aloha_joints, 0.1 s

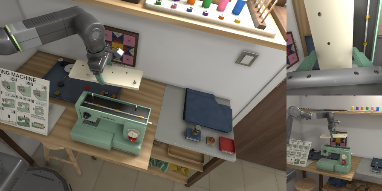R joints 37 31 56 2 80 -128, 498 -405 364, 20 -11 -97, -98 -2 -20, 87. Torso joints 441. Base. Camera -12 -621 892, 64 5 -77, 22 -97 12
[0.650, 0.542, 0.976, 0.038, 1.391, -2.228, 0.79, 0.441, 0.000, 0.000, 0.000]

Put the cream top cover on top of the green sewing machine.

[0.744, 0.562, 0.906, 0.004, 1.546, -2.318, 0.70, 0.441, 0.000, 0.000, 0.000]
